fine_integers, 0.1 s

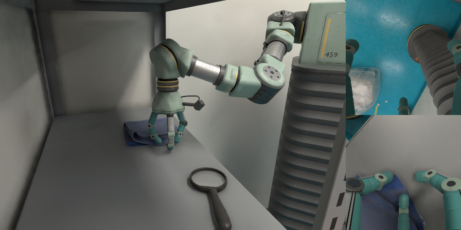R 533 -443 965, 5 4 -100, 90 -43 3, 42, tips 0 -28 146, 25 15 147, -25 16 146. L 417 142 1151, 0 0 -100, 0 -100 0, 142, tips 0 82 147, 71 -41 147, -71 -41 147. Camera 1093 -153 1275, -84 -42 -34, -44 90 0
53259,-44336,96543,-26463,-16803,-968,4183,0,-2783,14642,2517,1471,14653,-2539,1551,14606,41740,14235,115144,31406,47,-31,14210,0,8201,14657,7110,-4105,14652,-7109,-4104,14653

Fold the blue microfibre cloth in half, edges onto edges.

53094,-44284,96107,-26375,-16744,-1003,3330,0,-2283,14642,2117,1171,14653,-2239,1251,14606,41779,14212,115136,31404,51,-39,14210,0,8201,14657,7110,-4105,14652,-7109,-4104,14653
